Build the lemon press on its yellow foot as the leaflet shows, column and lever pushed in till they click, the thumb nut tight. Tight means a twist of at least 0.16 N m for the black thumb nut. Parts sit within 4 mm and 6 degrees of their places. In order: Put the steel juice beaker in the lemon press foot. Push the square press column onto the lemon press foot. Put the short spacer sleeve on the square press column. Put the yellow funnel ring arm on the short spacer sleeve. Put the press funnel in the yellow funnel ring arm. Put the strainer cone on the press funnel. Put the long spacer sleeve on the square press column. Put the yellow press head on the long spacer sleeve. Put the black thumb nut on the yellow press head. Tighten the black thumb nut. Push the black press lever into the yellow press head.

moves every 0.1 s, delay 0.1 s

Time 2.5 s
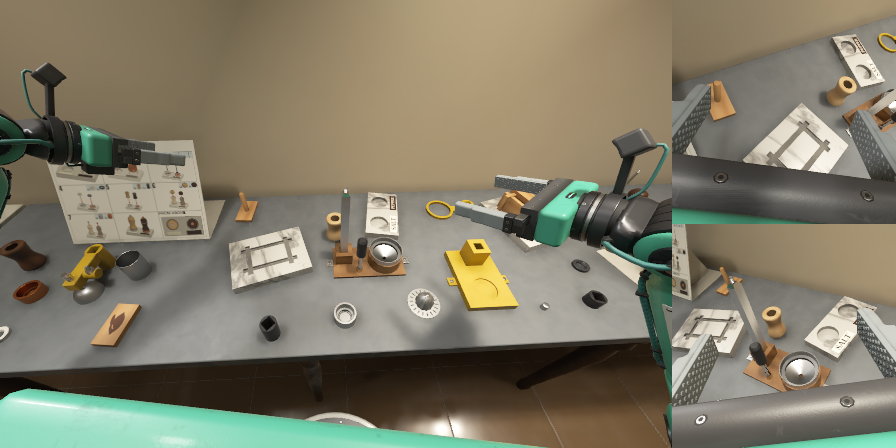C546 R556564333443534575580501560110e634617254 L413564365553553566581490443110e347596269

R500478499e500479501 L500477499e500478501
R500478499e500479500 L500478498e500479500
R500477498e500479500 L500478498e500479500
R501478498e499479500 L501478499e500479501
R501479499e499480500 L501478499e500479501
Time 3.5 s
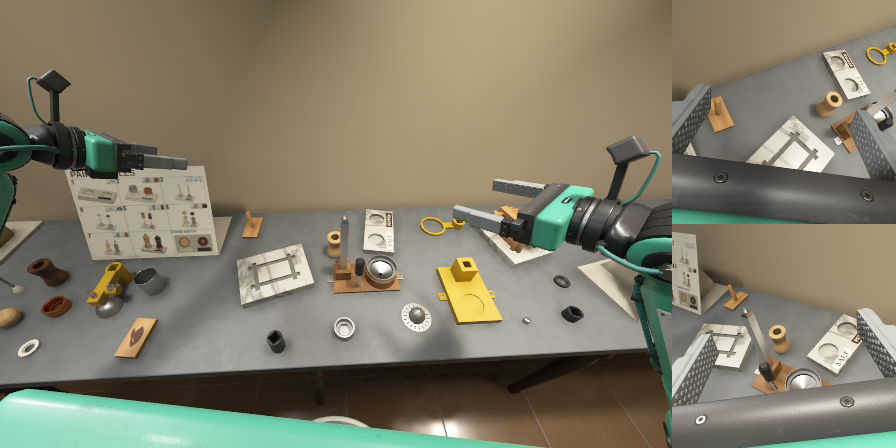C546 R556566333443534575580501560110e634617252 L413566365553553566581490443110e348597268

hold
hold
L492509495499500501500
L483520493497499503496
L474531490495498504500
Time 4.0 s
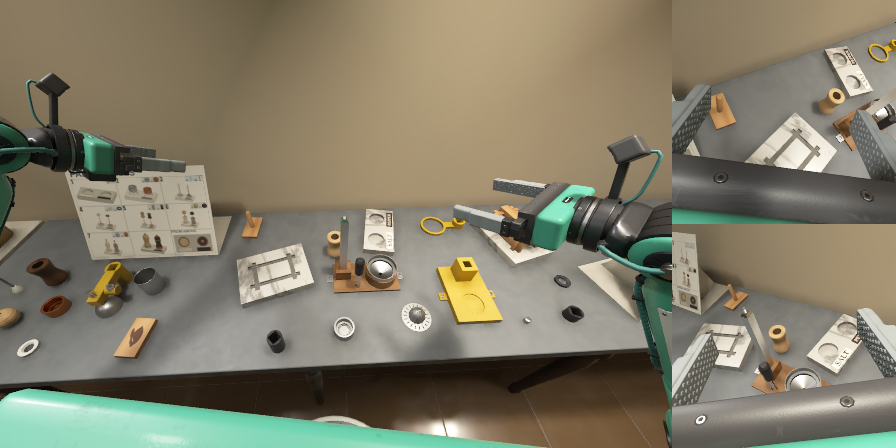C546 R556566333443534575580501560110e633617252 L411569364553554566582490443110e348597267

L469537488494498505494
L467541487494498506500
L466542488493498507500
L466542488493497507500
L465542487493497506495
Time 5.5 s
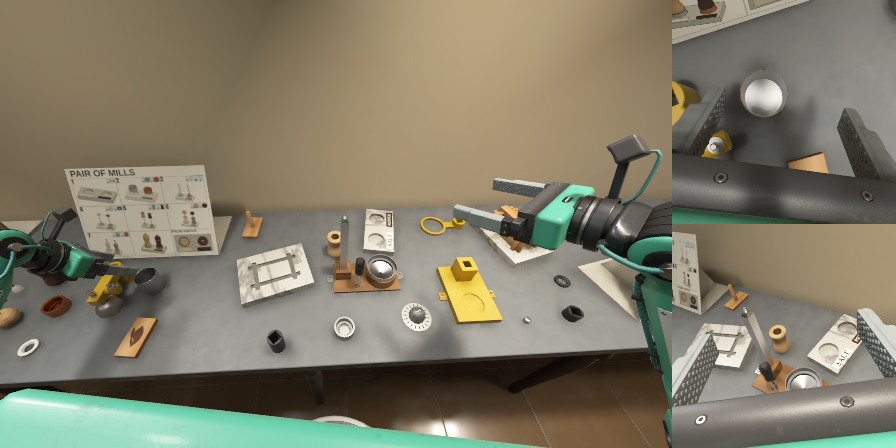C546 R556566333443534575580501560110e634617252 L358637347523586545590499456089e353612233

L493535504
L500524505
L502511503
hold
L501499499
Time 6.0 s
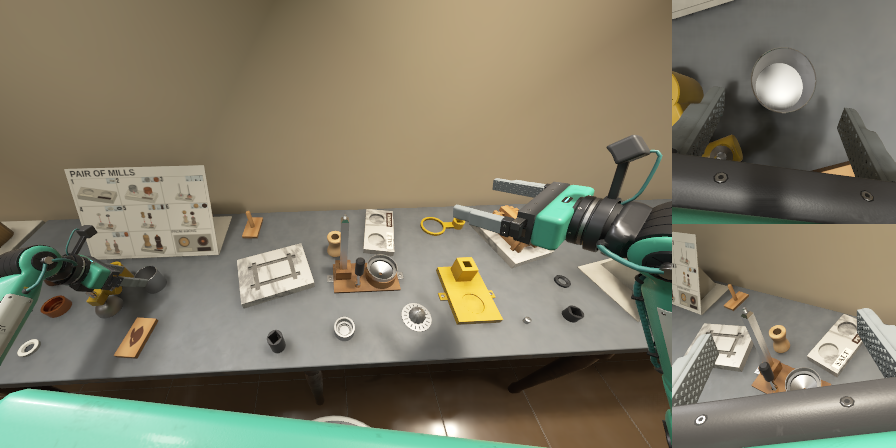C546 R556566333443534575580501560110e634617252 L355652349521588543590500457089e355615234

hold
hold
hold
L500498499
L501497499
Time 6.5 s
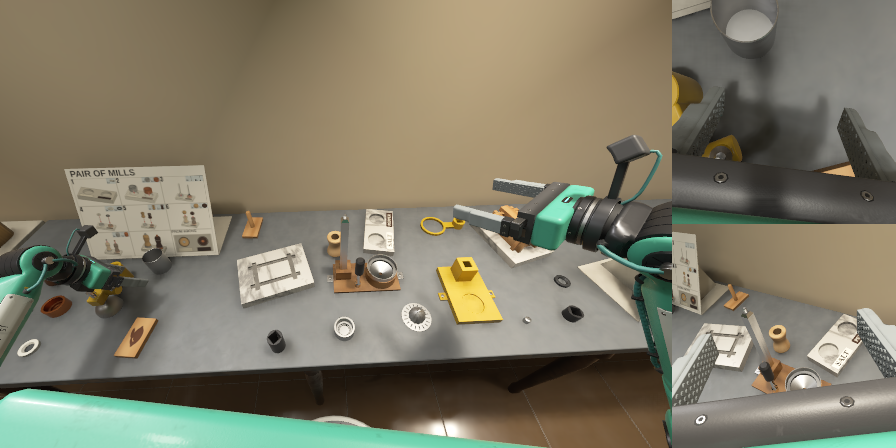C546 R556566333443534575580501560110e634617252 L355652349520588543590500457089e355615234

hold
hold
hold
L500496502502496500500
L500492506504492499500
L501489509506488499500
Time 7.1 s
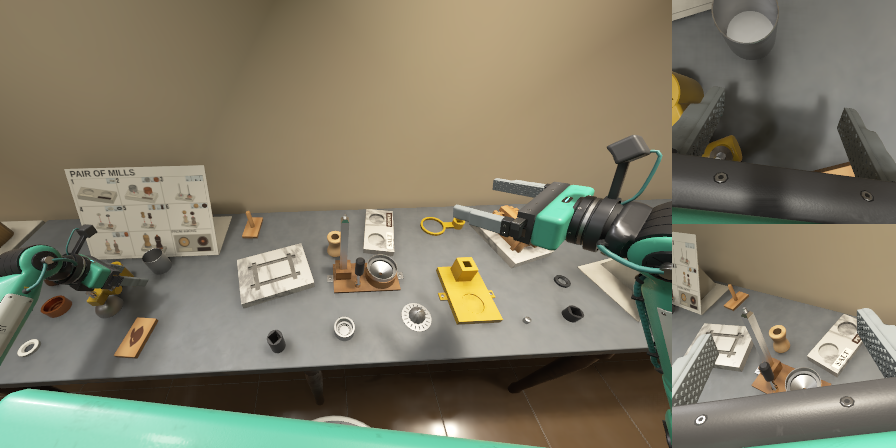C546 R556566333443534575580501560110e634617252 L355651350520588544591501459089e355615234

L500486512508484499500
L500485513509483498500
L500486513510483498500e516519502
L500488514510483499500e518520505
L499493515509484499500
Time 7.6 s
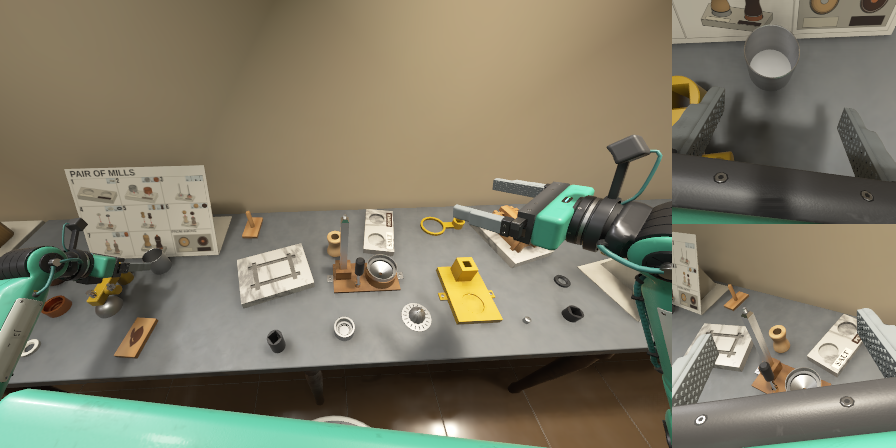C546 R556566333443534575580501560110e634617252 L355644356508580560599502485089e361622234

L499502516507487499500
L499512516505490499500
L499517513503494499500
L499518510
L499511505501499500500
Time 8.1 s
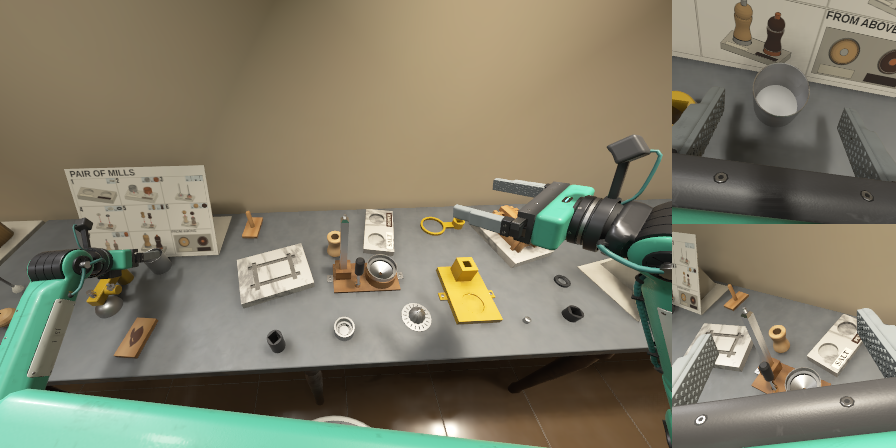C546 R556566333443534575580501560110e634617252 L354647365495572569600500507089e369630238

L500503501
hold
hold
L499506504
L499514510
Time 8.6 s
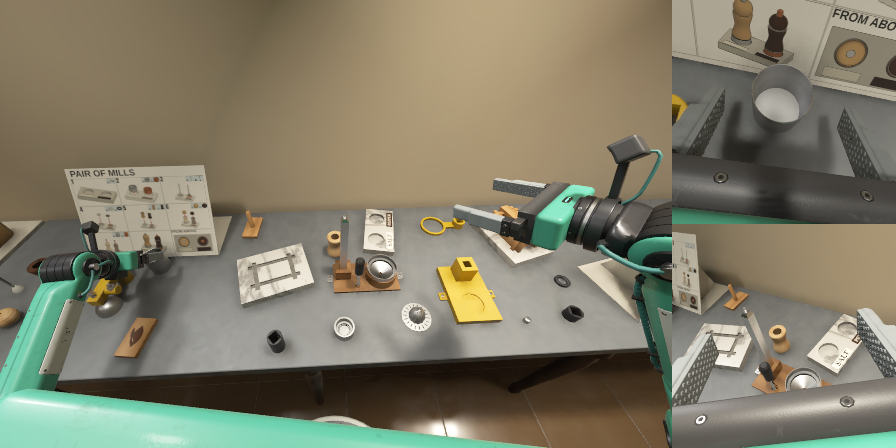C546 R556566333443534575580501560110e634617252 L354650367495572569600500508089e370632239

L499521513
L498524514
L499524513
L499522510
L499519507
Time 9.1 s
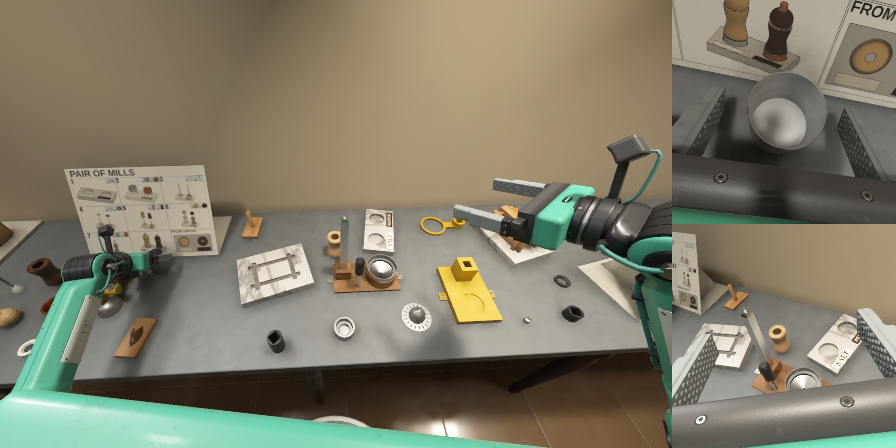C546 R556566333443534575580501560110e634617252 L353662374495572569600500508089e373633245

L500514505
L500507502
hold
hold
L501498499500500500460
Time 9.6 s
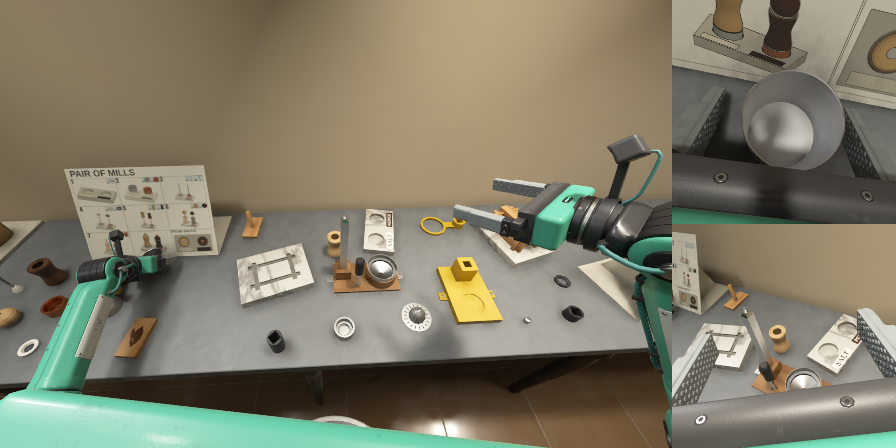C546 R556566333443534575580501560110e634617252 L353668376495572569600500507089e374635247

L501499499500500500460
L500499499500500500460
L500499499500500500460
L500499499500500500490
L500499499500500500490
L500499499500500500490
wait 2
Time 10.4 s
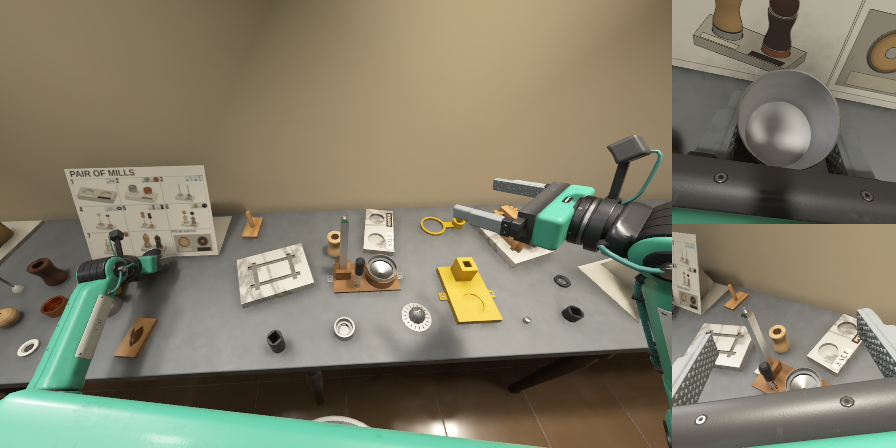C546 R556566333443534575580501560110e634617252 L353668376495572569600500507056e374635247

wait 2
L501486498
L503473496500502500500e495497499
L510463488500506501500e489492491
L519460478500511500500e484487481
L525460470501516500500
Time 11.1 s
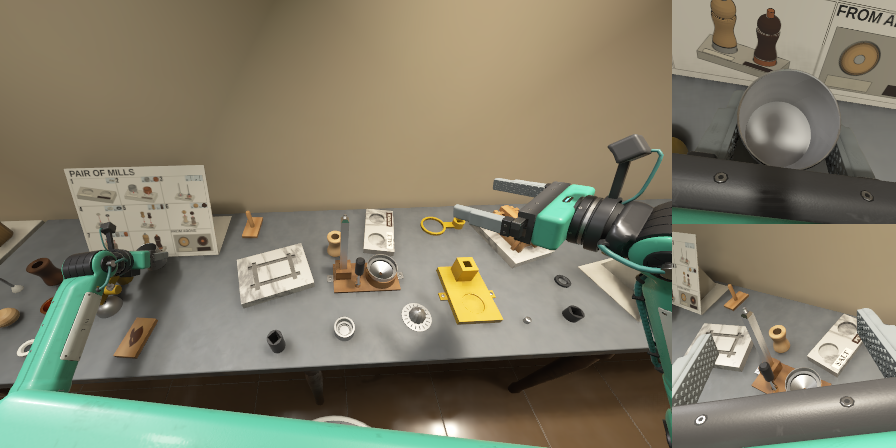C546 R556566333443534575580501560110e634617252 L356657373498572569600501502056e372633245

L529464465500519500500
L530466463500520500500
L530466463500520499500
L531466463500520499500
L531466463500520500500
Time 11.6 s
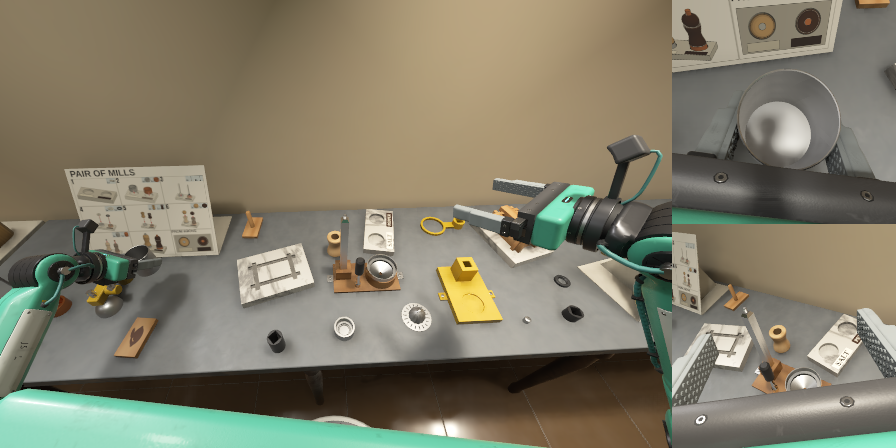C546 R556566333443534575580501560110e634617252 L370638354522572566595500469056e363624230

L531466462500520500500
L530466461500520500500
L529467462500519499500e496492487
L527469464500518499500e497494491
L522475471500515500500e497494494
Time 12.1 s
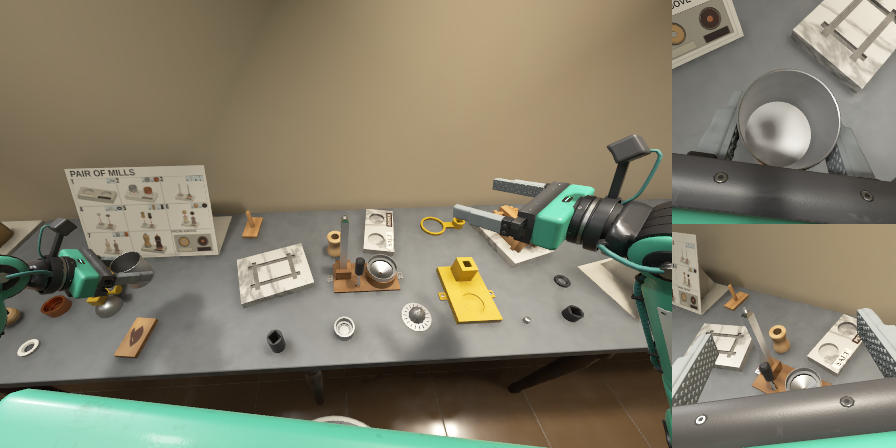C546 R556566333443534575580501560110e634617252 L386621335543572555579501438056e359617219

L515482480500511500500
L508490489
hold
hold
hold
hold
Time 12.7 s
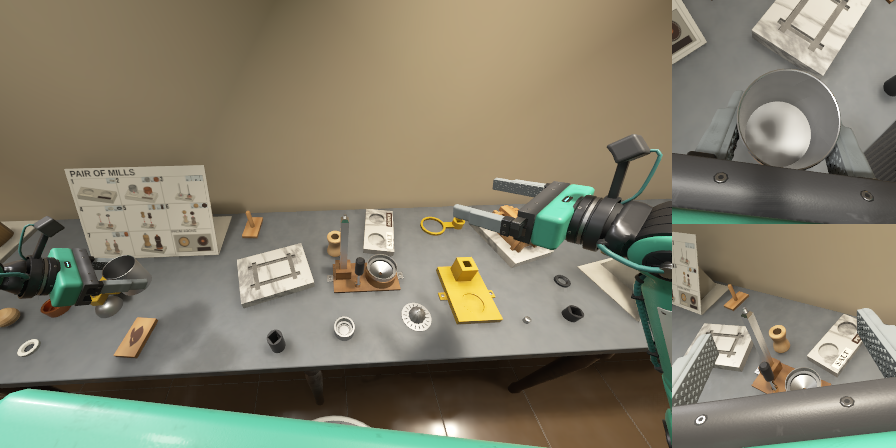C546 R556566333443534575580501560110e634617252 L391615328549572549570500429056e358615217

hold
B500496501
B500488502
B501480502
B502472503
B502464505
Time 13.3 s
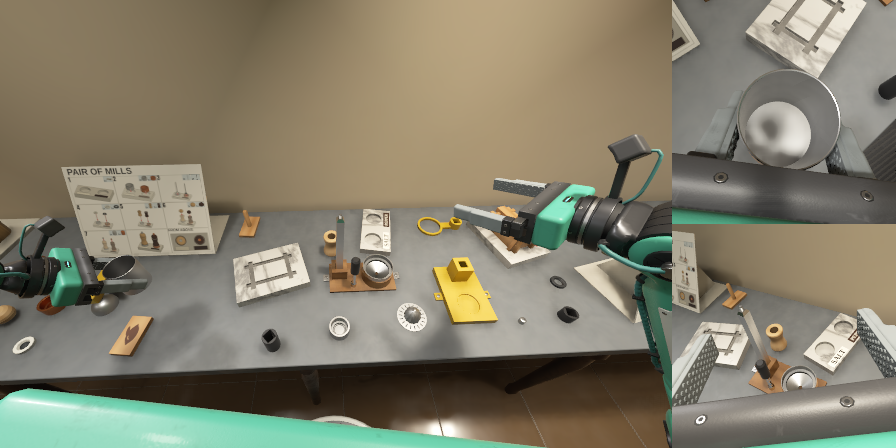C546 R557566333444534575580501560110e633617252 L391615328550572549570500429056e358615218

B502457506
B502450507
B502444507
B502439508
B503436509
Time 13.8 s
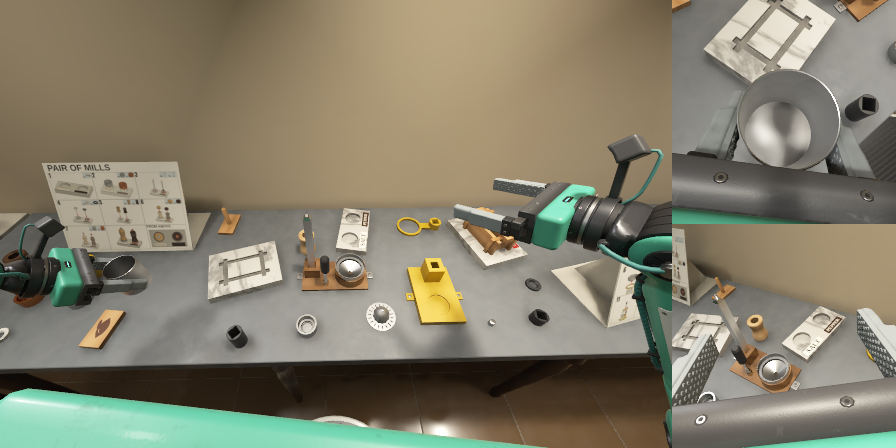C546 R557566333444534575580501560110e631617252 L391615328550572549570500429056e355615218

B504432509
B504430509
B503428510
B503428510
B503429509
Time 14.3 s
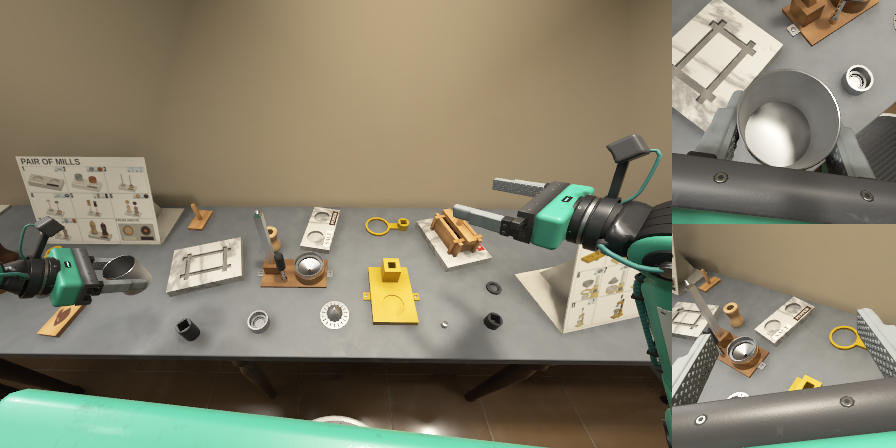C546 R556566333443534575580501560110e630617252 L391615328549572549570500429056e354615218

B503431509
B503433509
B503436509
B503441508
B503447507
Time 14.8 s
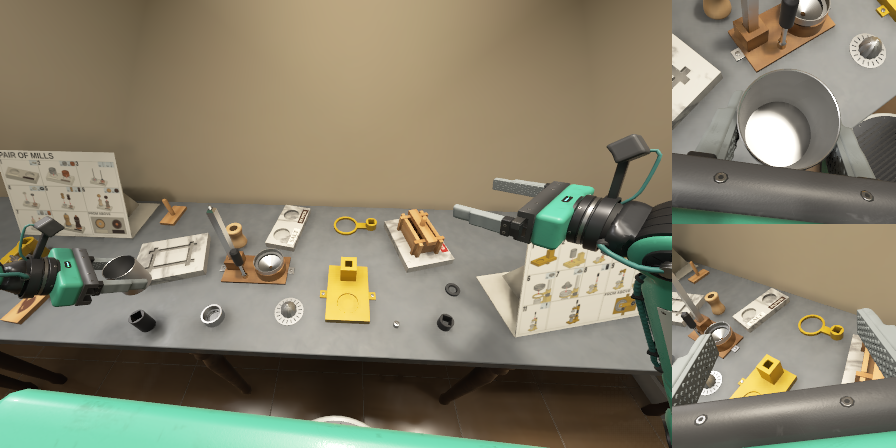C546 R556566334443534575580501560110e630617252 L391615328549572549570500429056e354615218

B502453506
B501461505
B501467504
B501475503
B501483502
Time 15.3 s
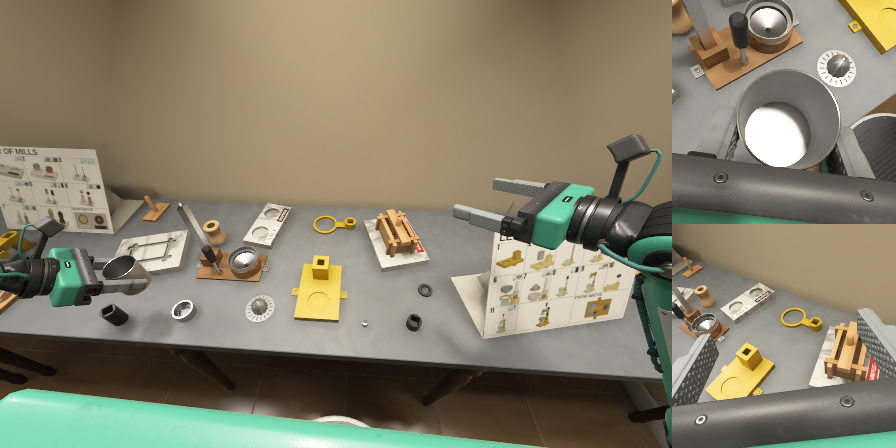C546 R556566333443534575580501560110e632617252 L391615328549572549570501429056e356615218

hold
hold
hold
hold
hold
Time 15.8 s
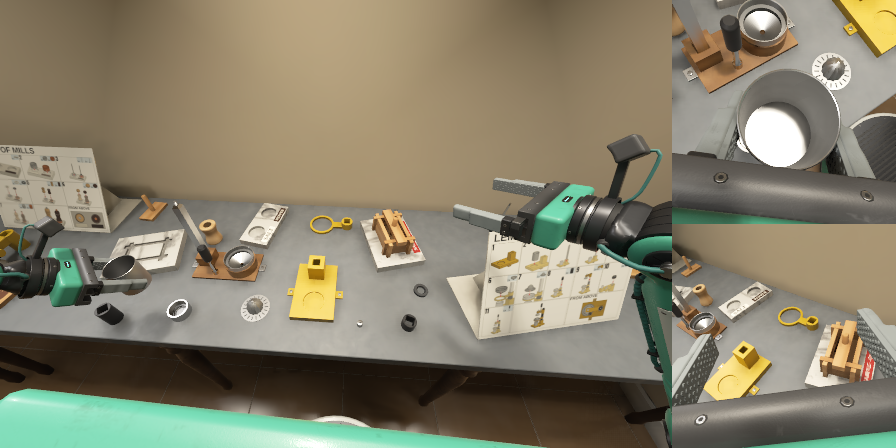C546 R556566333443534575580501560110e634617252 L391615328549572549570500429056e359615217

hold
hold
hold
L510504499
L523509500500501500500
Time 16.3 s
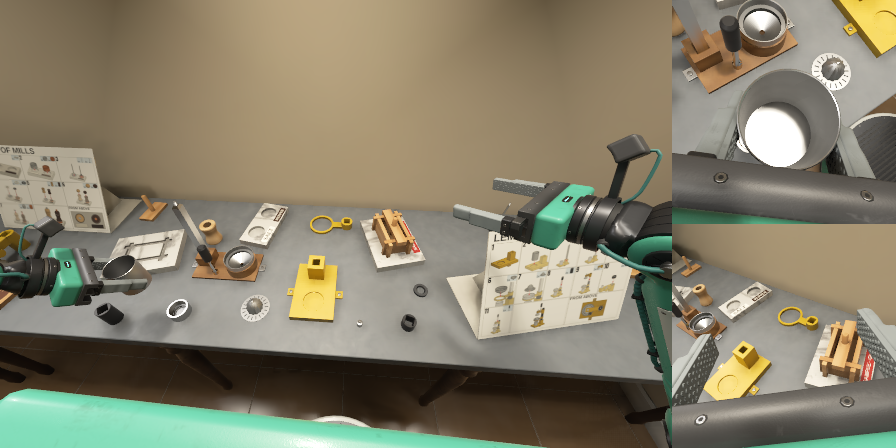C546 R556566333443534575580501560110e634617252 L391615328549572549570500429056e358615217

L535515501500502500500
L542518502500503500500
L546519502500503500500
L547520502500502500500
L547521501500502500500
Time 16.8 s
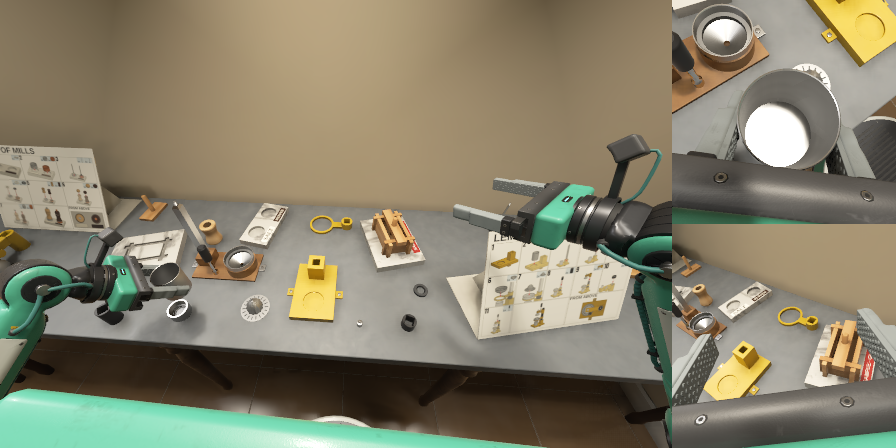C546 R556566333443534575580501560110e634617252 L412624329551572547567500426056e359618220

L547520501500503499500e509515516
L547520502500503499500e513518518
L547520502500503500500e515520520
L547520502500503500500e519522520
L546520502500503500500
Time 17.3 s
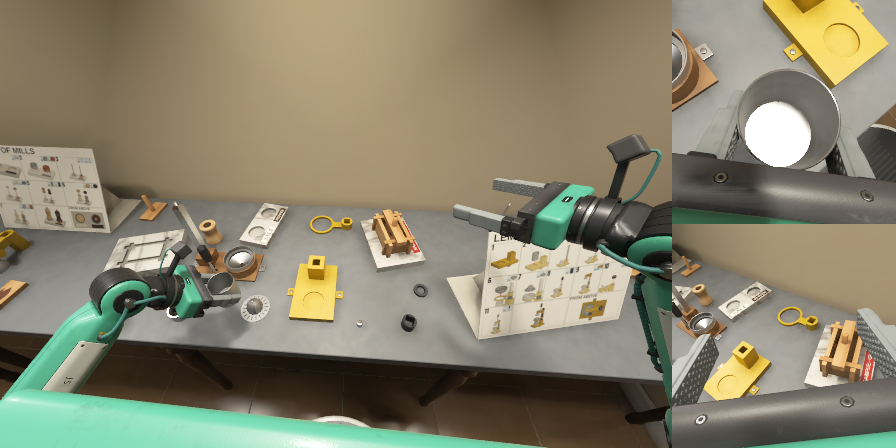C546 R556566333443534575580501560110e634617252 L437636330554572544563500423056e365626228

L546521502500502500500
L546521502500502500500
L547521503500503500500
L545522504500503500500
L542524505e535522512
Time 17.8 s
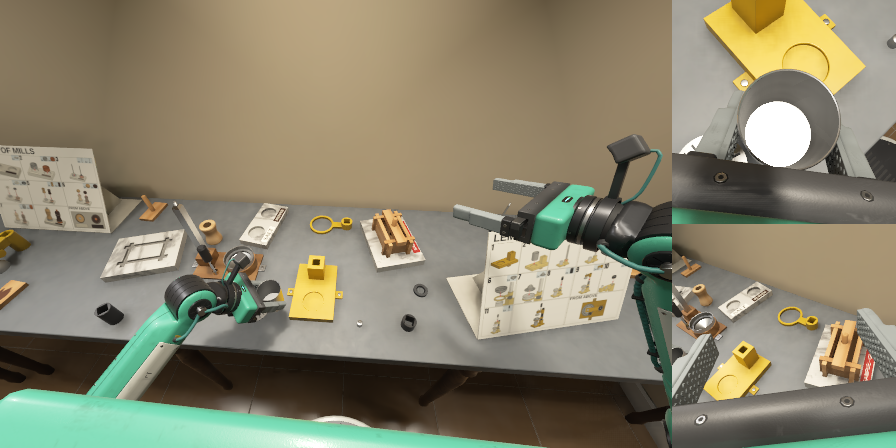C546 R556566333443534575580501560110e633617252 L462648332556572541560500420056e379638237

L537524507500501499500e534519509
L527519507e525513508
L516514506500501500500e515506507
L507507504
hold
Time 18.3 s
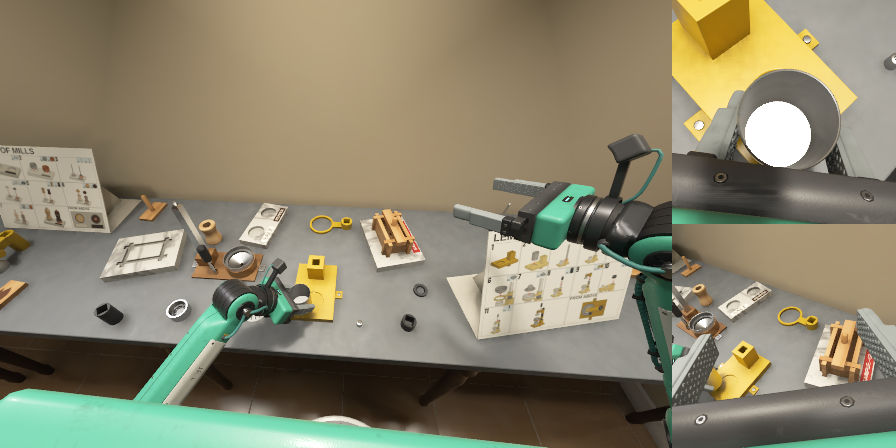C546 R556566333443534575580501560110e633617252 L477658336557572540558500418056e393646242

hold
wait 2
L499500499
L498500499
hold
hold
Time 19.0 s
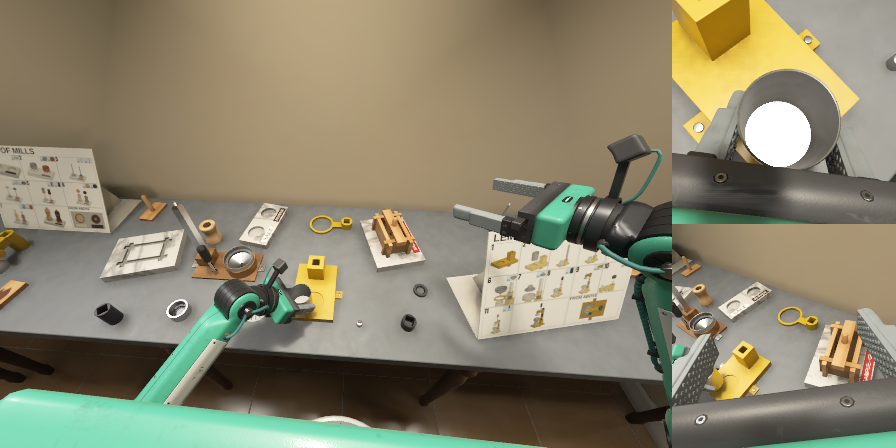C546 R556566333443534575580501560110e633617252 L477658336557572540558500418056e393646242

hold
L507501504
L514502510
L516503511501500500500
L512503509
L507505505
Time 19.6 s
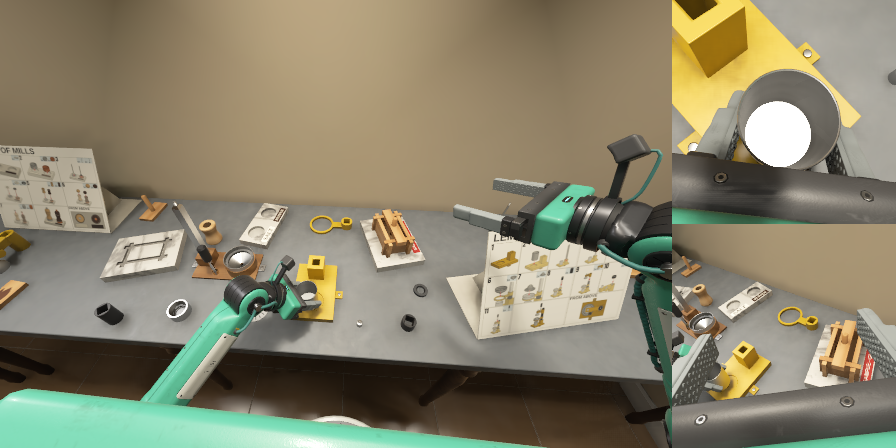C546 R556566333443534575580501560110e633617252 L482660339557572540558500418056e398648246

L503507501
L500507500
L499506500
L499504499
hold
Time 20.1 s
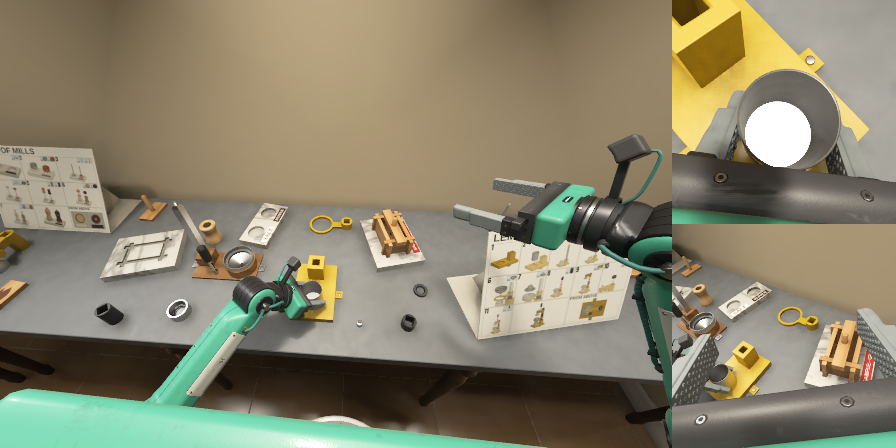C546 R556566333443534575580501560110e633617252 L484663341557572540558500418056e400649247

hold
L499499499
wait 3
L500499500500500500524
hold
hold
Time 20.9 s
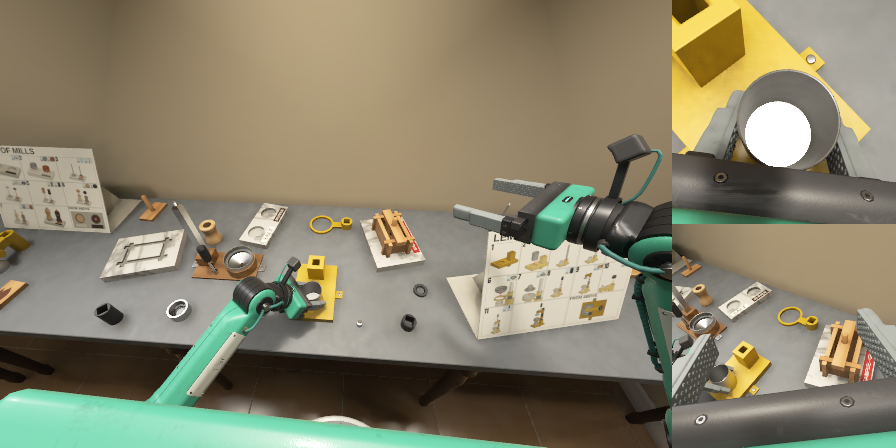C546 R556566333443534575580501560110e633617252 L484663341557572540558500418069e400649247

hold
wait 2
L493490494
L486479489
L480470487500499499500
L476466488500498499497
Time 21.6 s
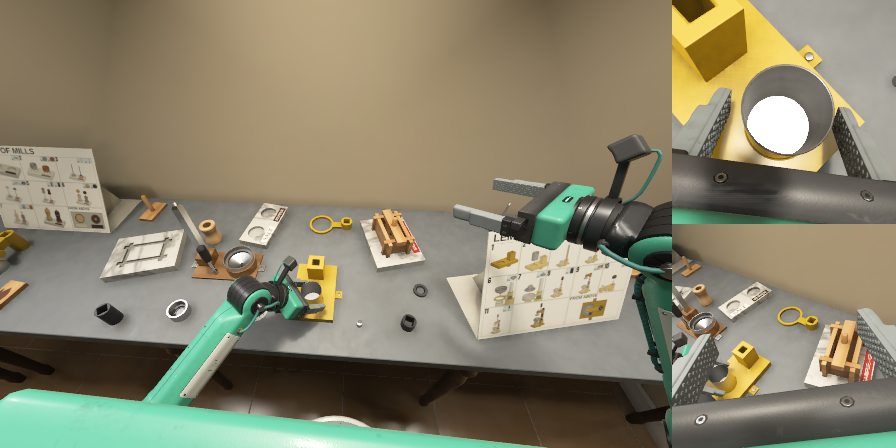C546 R556566333443534575580501560110e633617252 L481659339557572540558500418080e397648245

L469464495500495500500
L463466504500492501496
L457469512500488500500e487493503
L454471516500486500497e490494503
L453472517500485500500
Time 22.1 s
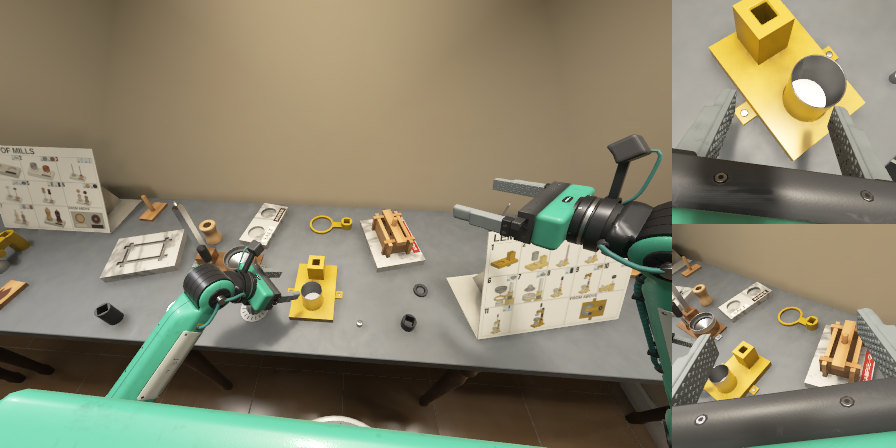C546 R556566333443534575580501560110e633617252 L464642339552572547568500426073e387643245

L453471518500485501496
L453473518500485501500
L453472518500485500497
L453472518500485500500e490493515
L453472517500485501496e491492517
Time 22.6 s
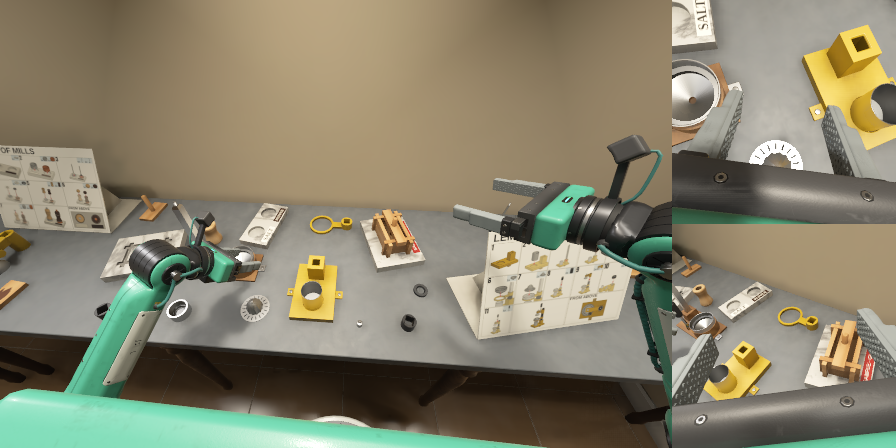C546 R556566333443534575580501560110e633617252 L439627349537572559585500447063e380639249

L453471517500485501500e490490518
L453471517500485500496e489488519
L453472516500485500500e488488520
L452473516500485501497e488487521
L452475518500485501500e489486521
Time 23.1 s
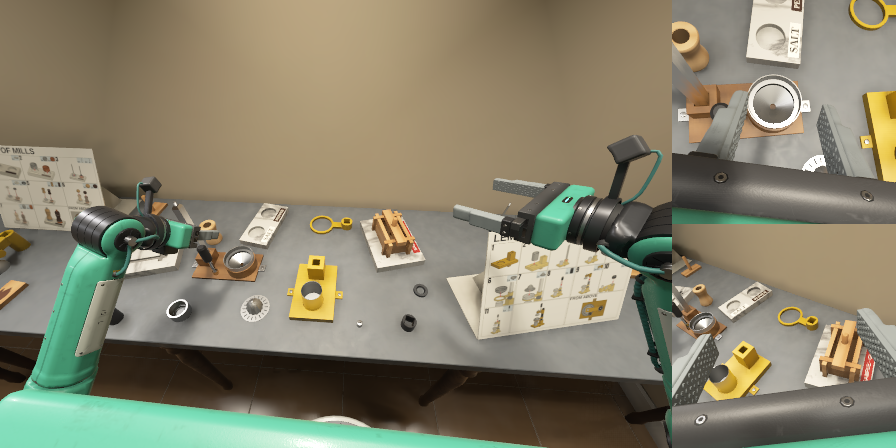C546 R556566333443534575580501560110e633617252 L413612359519572566596499473055e375633259

L454479519500486500500e490485519
L462490518500488500500e494490513
L473504517500491501500e499496507
L485513514500495501500
L495516510500498500497
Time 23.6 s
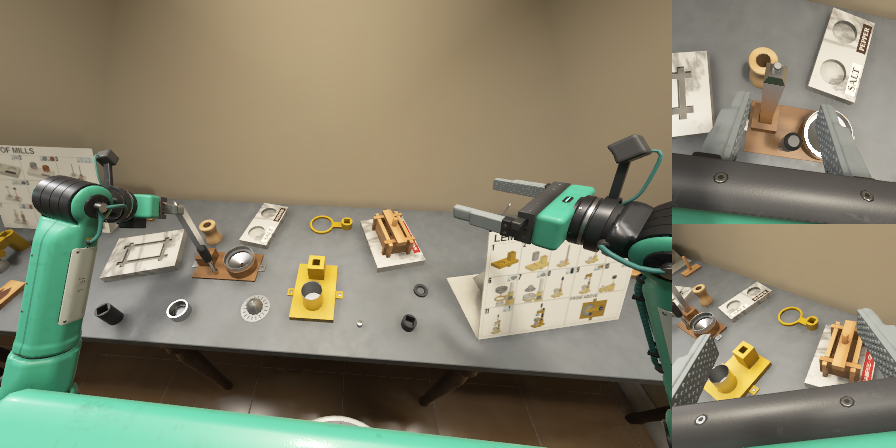C546 R556566333443534575580501560110e634617252 L392606369503573568600500495052e371628266

L499511505500499500497
hold
hold
hold
hold
hold
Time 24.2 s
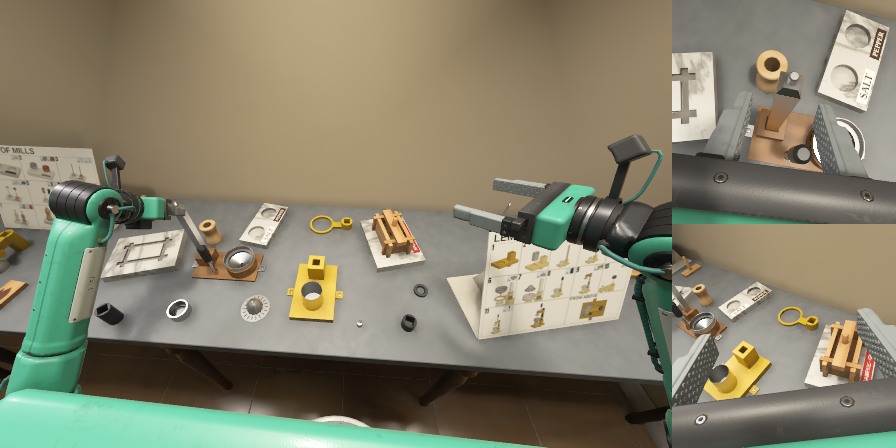C546 R556566333443534575580501560110e634617252 L391610372502573568600500497049e372629265

hold
hold
L501499499
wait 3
L501505506500502500500
L501512514500503500500
L501519518500503500500
